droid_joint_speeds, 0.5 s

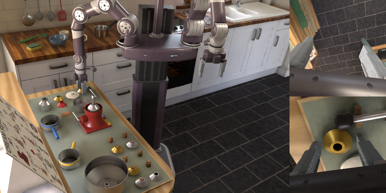R joints 108 48 57 76 9 -2 -52, -29 -470 26, -1 0 -100, 91 42 -1, 72. L joints 2 17 8 115 0 40 -2, 404 196 363, 0 0 -100, 0 100 0, 94. Torso joints 927. Base. Camera 1621 -333 1012, -83 14 -53, 13 99 6

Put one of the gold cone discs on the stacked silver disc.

[0.00, 0.00, 0.09, -0.12, -0.04, 0.03, 0.04, 0.43, -0.01, 0.00, 0.00, 0.00, 0.00, 0.00, 0.01, 0.00, -0.001, 0.000, 0.000, 0.000]
